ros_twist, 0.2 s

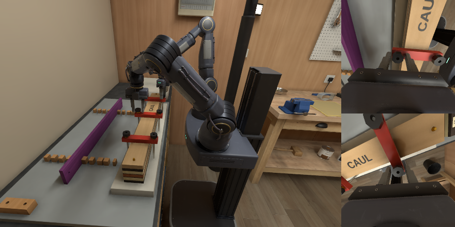R 329 -221 185, 0 0 -100, -29 -96 0, 41. L 445 -1 186, 0 0 -100, -100 0 0, 41. Base. Camera 255 778 590, 2 -88 -47, -100 -4 4

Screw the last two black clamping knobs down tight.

right_twist: {linear: {x: 0.000, y: 0.000, z: -0.004}, angular: {x: 0.01, y: 0.00, z: 2.28}}
right_gripper: {position: 0.041}
left_twist: {linear: {x: 0.002, y: 0.002, z: 0.000}, angular: {x: -0.04, y: -0.02, z: 2.24}}
left_gripper: {position: 0.041}
cmd_vel: {linear: {x: 0.000, y: 0.000}, angular: {z: 0.00}}
